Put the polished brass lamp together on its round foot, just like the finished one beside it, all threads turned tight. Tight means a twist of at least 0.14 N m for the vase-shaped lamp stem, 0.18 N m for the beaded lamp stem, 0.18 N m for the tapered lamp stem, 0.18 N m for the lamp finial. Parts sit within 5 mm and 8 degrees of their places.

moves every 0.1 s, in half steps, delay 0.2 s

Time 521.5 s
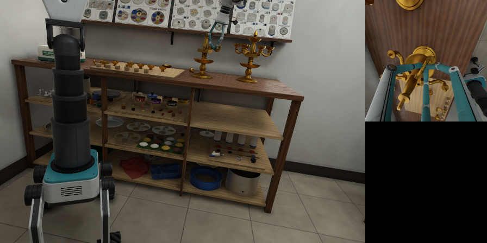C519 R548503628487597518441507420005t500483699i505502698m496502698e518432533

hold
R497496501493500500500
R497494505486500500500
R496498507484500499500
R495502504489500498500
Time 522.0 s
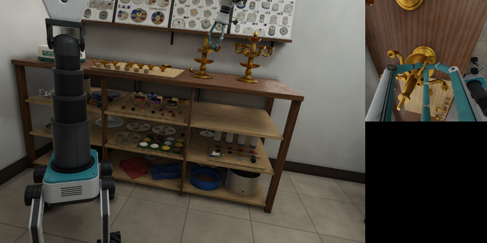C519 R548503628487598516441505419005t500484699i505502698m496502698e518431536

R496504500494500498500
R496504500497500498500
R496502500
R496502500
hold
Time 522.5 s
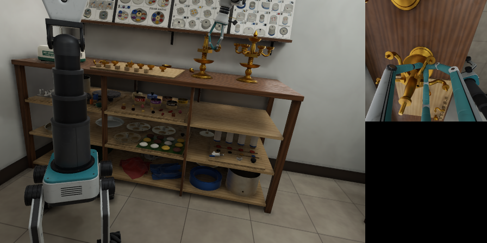C519 R548505629488599509441500419005t500484699i505502698m496502698e517431540

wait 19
Rt501523491i490487494m511481492
hold
hold
hold
hold
hold
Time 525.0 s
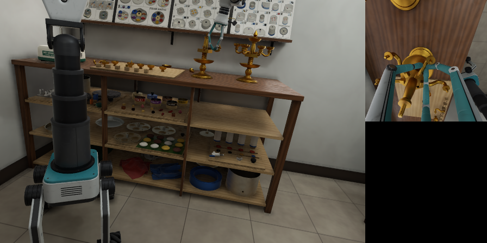C519 R548505629488599509441500419005t500484699i505502698m496502698e517431540

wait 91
R497498498t501520493i491489495m510484493
Rt500508497i496495498m504493497
Rt500499500i501500500m499500500
Rt500499500i501501500m499501500
Rt500499500i502501500m498501500
R497496498t500499500i502501500m498501500
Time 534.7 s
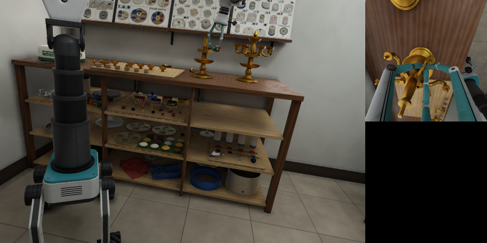C519 R548505629488599509441500419008t500482699i506503699m495503698e517431540

Rt500496500i504502500m495502500
Rt500489500i514508500m486508500
Rt500486501i517510501m483510501
Rt500491501m486508501
Rt500498500
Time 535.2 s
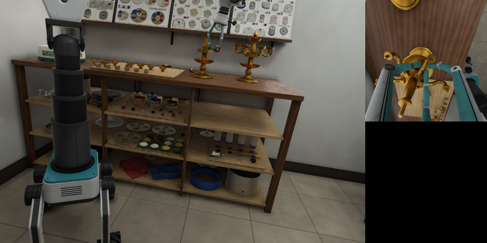C519 R548505629488599509441500419028t500473699i515509699m485509699e517431540

Rt500503500
hold
Rt500502500
R498494496
R498488496
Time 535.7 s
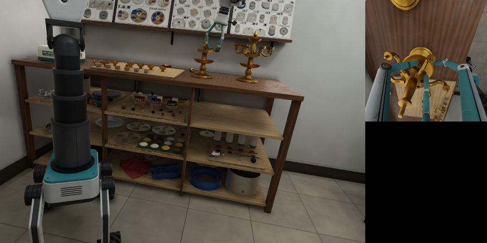C519 R548505629488599509441500419045t500470700i525514700m475514699e517431540

R498482496
R500472496
R502464494
R504450493
R504442491
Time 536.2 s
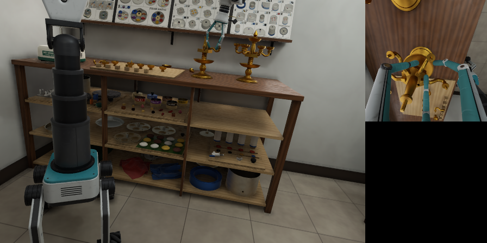C519 R548500629488599509441500419045t500470700i525514700m475514699e517431540

R500448474e502500494
R494462453
R489470424
R484472402
R482470391
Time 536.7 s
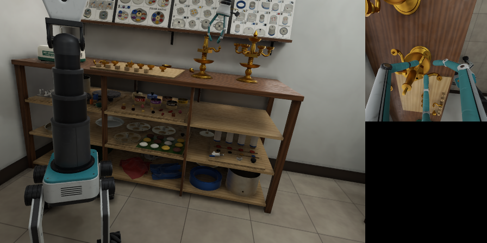C519 R548492622488599509441500419045t500470700i525514700m475514699e518429534

R482470391
R484474407e498498422
R487480428
R490486456
hold
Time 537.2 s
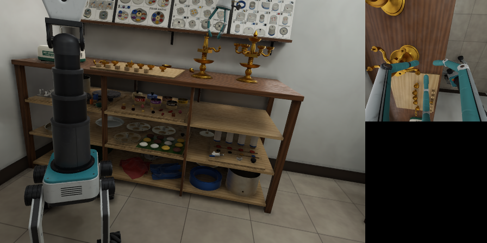C519 R545486601489599509441501419045t500470700i525514700m475514699e518427512

hold
hold
hold
hold
hold
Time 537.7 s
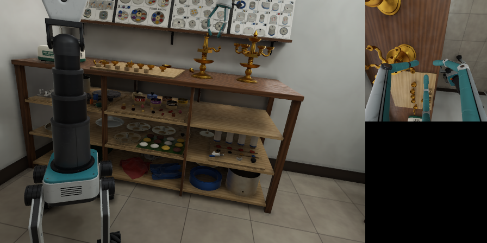C519 R544486598488599509441500419045t500470700i525514700m475514699e518427509

R497498501
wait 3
B501500502
B504503511
B508507525
B512512540
B516516552
B520520563
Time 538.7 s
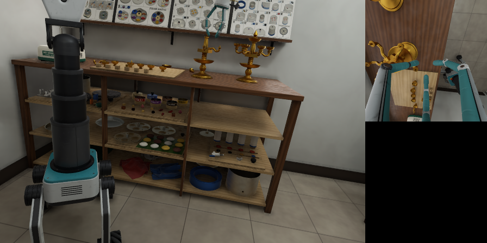C519 R535486611487599508446500416045t500470700i525514700m475514699e513427520

B522522570
B523523575
B523523576
B522523573
B520521567
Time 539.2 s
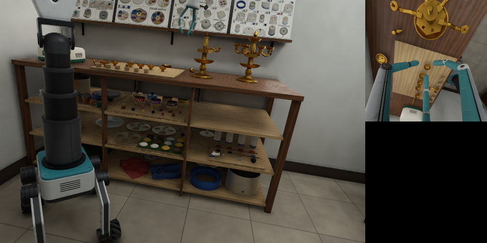C519 R491486648486599505467500406045t500470700i525514700m475514699e489427559

B518518558
B514514546
B510509532
B505504517
hold
